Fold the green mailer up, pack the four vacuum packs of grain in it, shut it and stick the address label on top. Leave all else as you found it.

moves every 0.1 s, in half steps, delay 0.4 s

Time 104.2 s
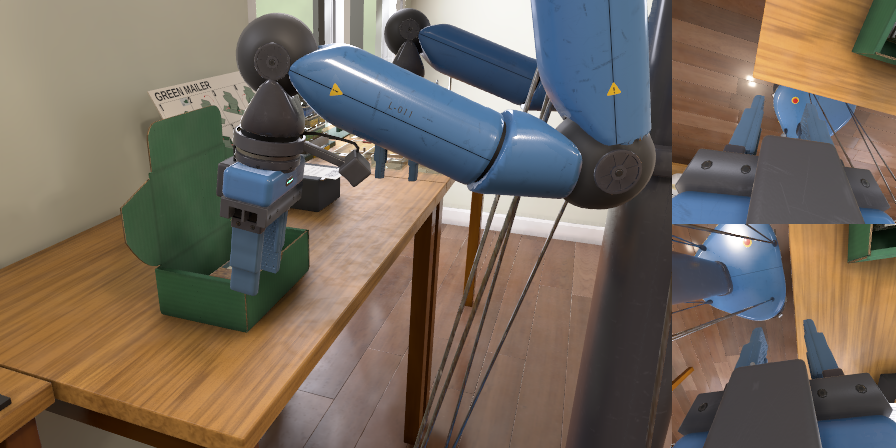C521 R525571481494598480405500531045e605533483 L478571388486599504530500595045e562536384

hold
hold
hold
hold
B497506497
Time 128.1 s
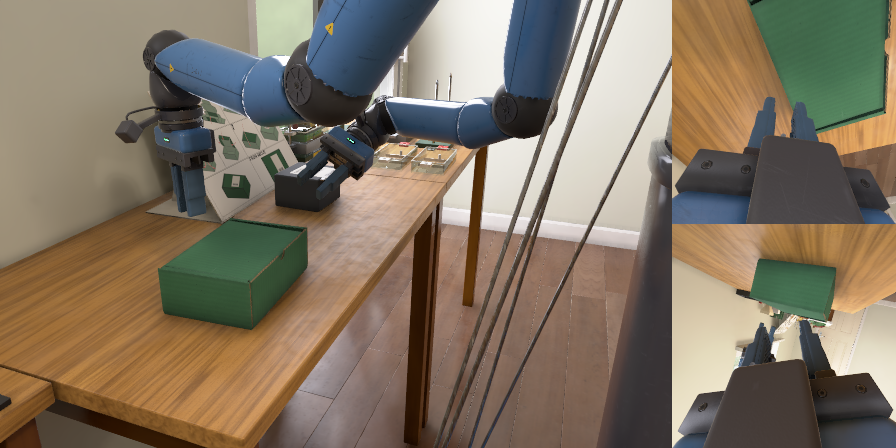C521 R488581503434545440575545451036e573539474 L444578461504600497560495420022e498521407

R543518614529506521500 L504496477501548502500
R542518612526506518500 L504494477501550502500
R542518606525504516500 L504494477503550501500
R535514587519504512500 L503494480503548501500
R526510563513502506500 L502496482501542502500
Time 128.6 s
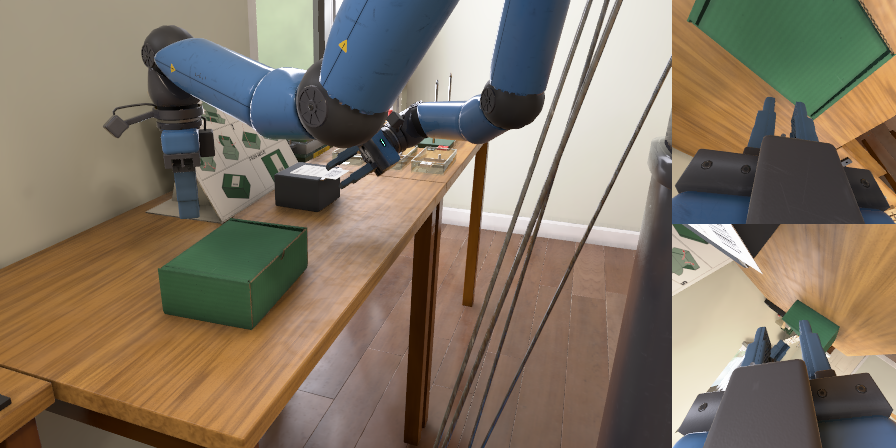C521 R500585535419541458556575465036e571538487 L444577454502600499517499401022e502526401

R513506534507502502500 L500496487501526502500
hold
R499500498502500499500
hold
R500500500500500500500
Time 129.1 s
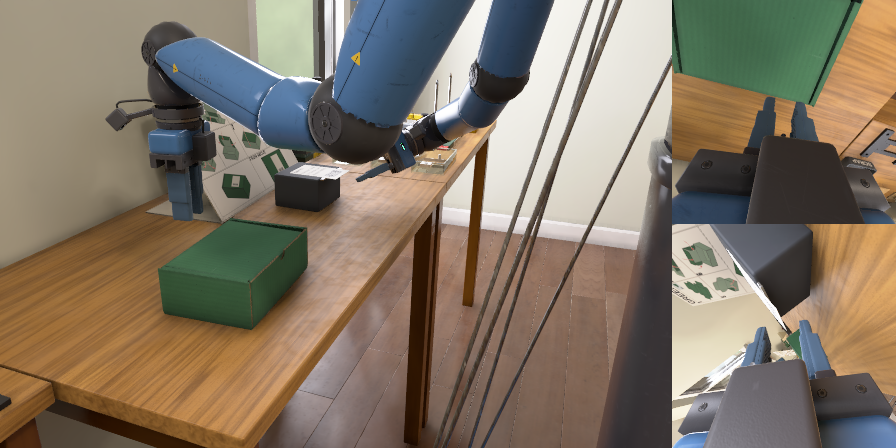C521 R510590560412536468543588479036e571530509 L445575449500600500472500404022e505529397

hold
hold
hold
hold
R481502494
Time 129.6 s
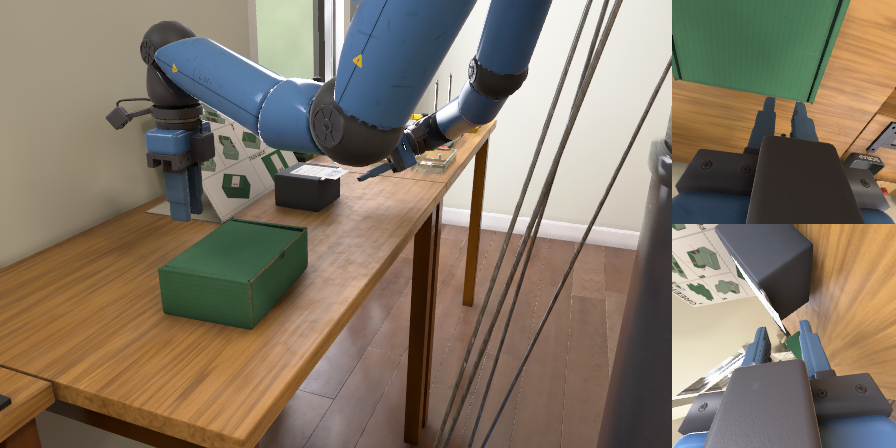C521 R510590562412536469543588480036e571530510 L445575448500600500468500405022e505529396

R462504491
R459504487
R466502489500500500490
R480494492
R490488495
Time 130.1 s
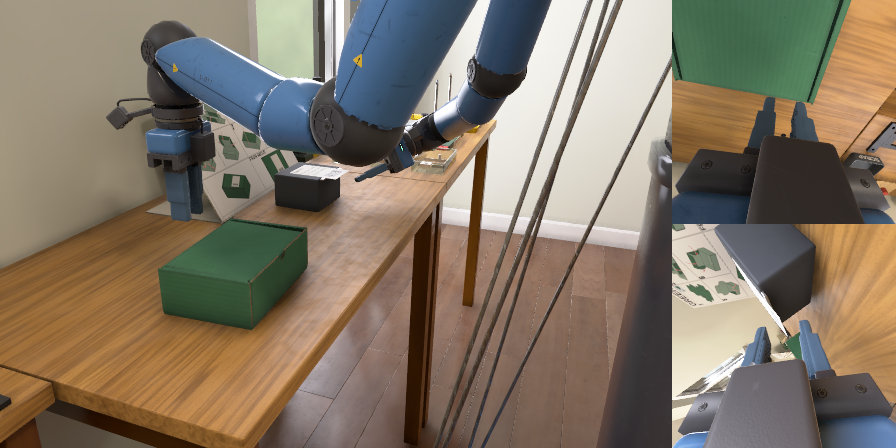C521 R507590561412536469543588480036e570530510 L445575448500600500469500405022e505529396

R497490497
hold
R500498500
R500500500500500500474
hold
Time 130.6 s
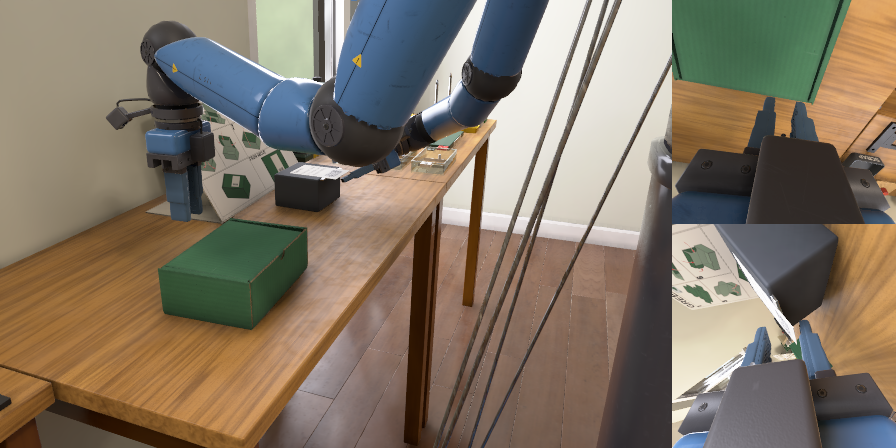C521 R501589559412536469543588480029e568531508 L445575448500600500469500405022e505529396

hold
hold
hold
L501500502
hold
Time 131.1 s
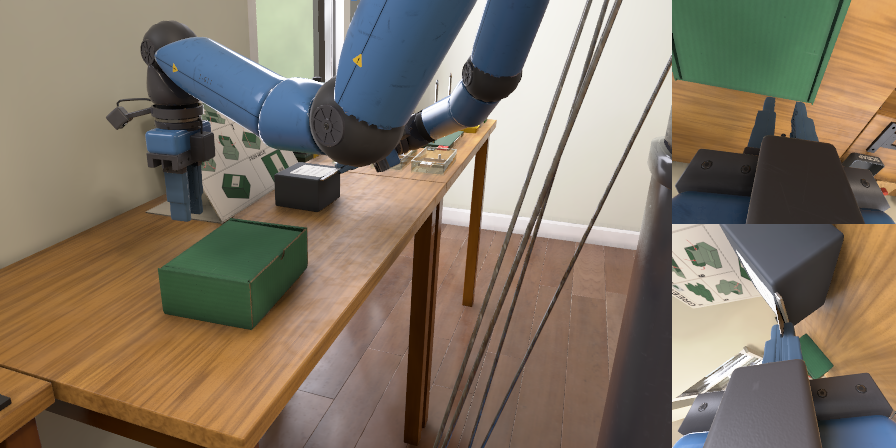C521 R500588559412535469542589481000e568531508 L445575448500600500469500405022e505529396

hold
R506500498
R511492496
R517474494497500493500
R515454494496500489500
R514438493493500488500
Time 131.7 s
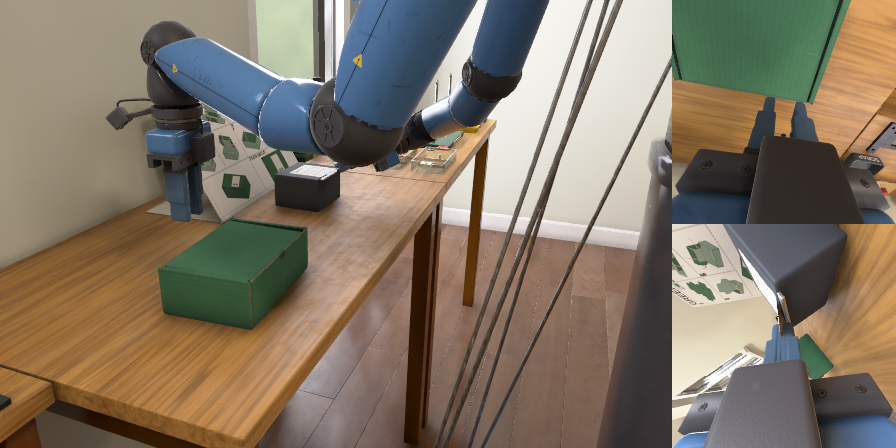C521 R500588559411535469542589481000e568531508 L445575448500600500469500405022e505529396

R508430486494498489500
R485444454499494496500
R464462420501488504500
R455474402501486508500
R455478397502488510500
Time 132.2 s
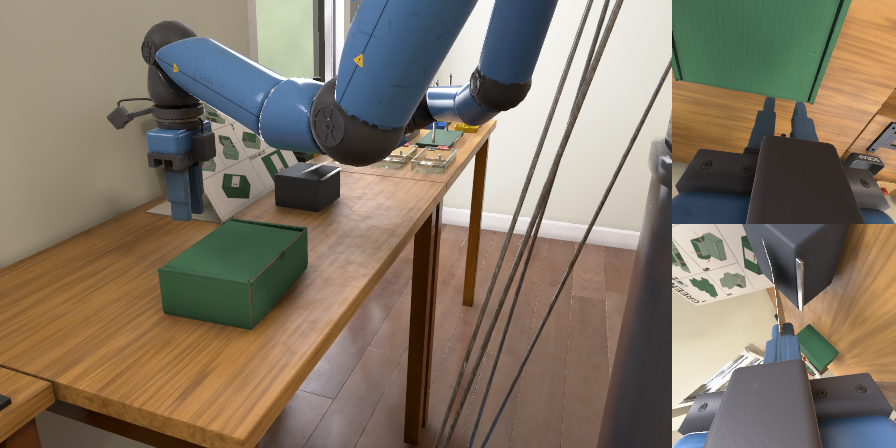C521 R504577558415541468549584478000e570534501 L445575448499600500468500405022e505529397

R457482396503490509500
R459486396503492507500
R462492397500494506500
R462494397500494506500
R462498397501496508500
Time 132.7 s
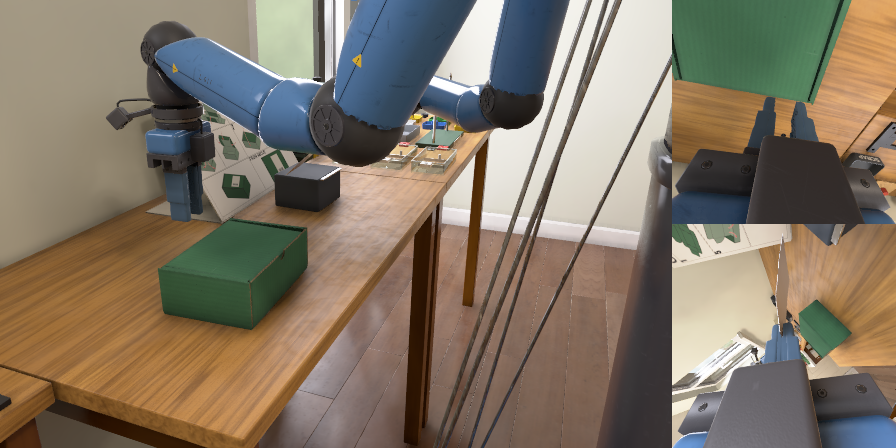C521 R494568534417539461548586484000e571538485 L445575448500600500469500405022e505529397

R464500396501498508500
R465504396
R465506396501500504500
R468508397501502504500
R470510396500502504500
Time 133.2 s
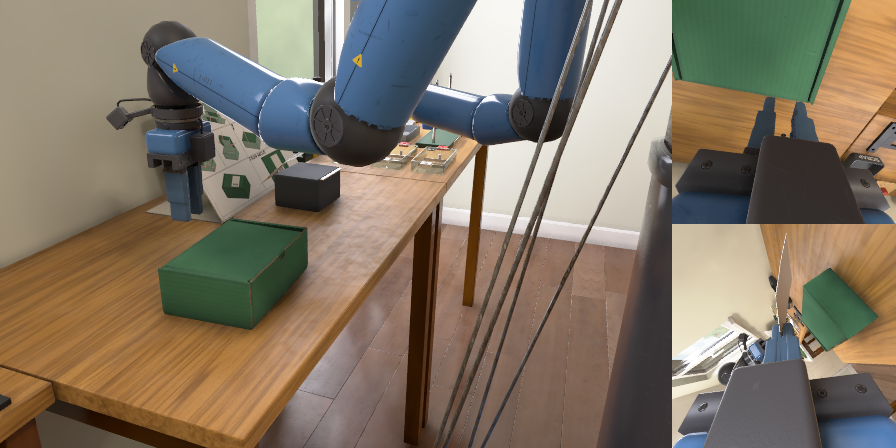C521 R483566506417535457544589488000e577540467 L445575448500600500469500405022e505529397

R471512398500502504500
R472512402500504504500
R477510417501504502500
R484510435501504502500
R491506465
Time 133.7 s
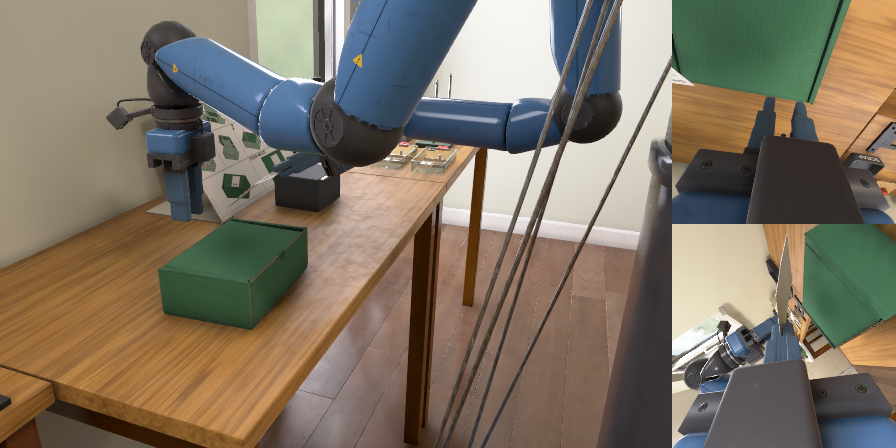C521 R474568477415532458541591488000e590538460 L445575448500600500469500405022e505529397

hold
hold
hold
hold
R499500498
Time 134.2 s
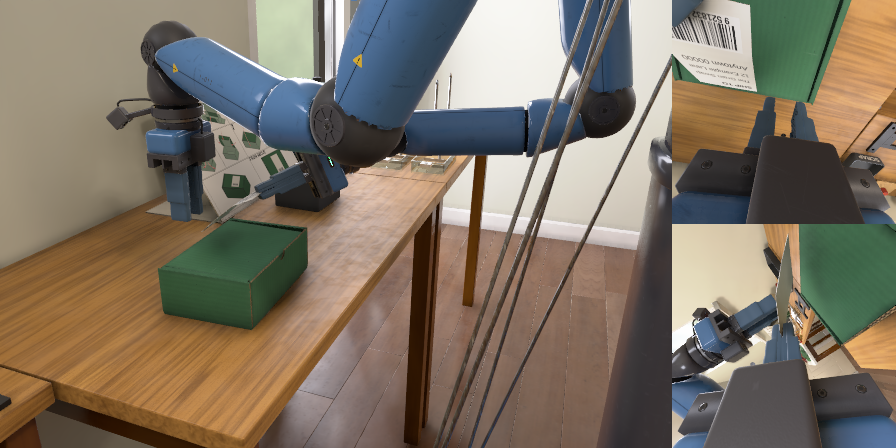C521 R470570460413531461538591487000e597537464 L445575448500600500469500405022e505529397

R499510498 L506506515
R500530500 L515516539
R504544500 L522522558
R508548499501500502500 L524526566
R511546496501500504500 L524534557
R513542495501500504500 L520542542
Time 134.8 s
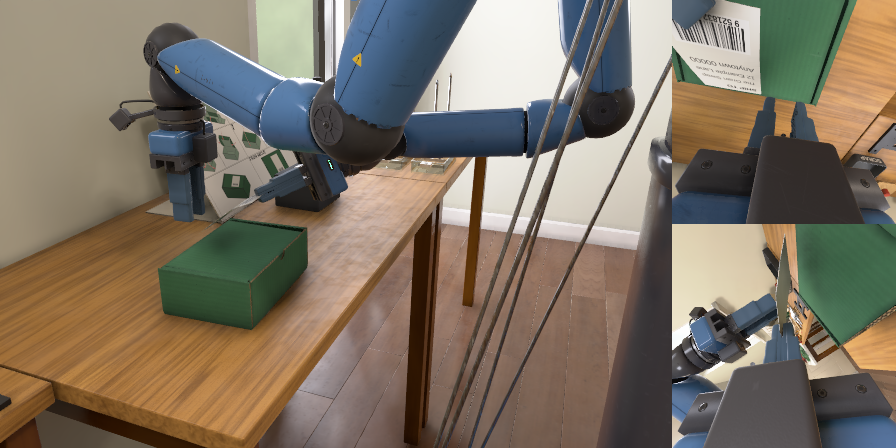C521 R470572460413531461538591487000e597537465 L446576451500600500469500405022e505529397

R513536495501500504500 L515544524
R511530496 L506536511
R507520497 L501528502
R502508499 L499520498
L499514498
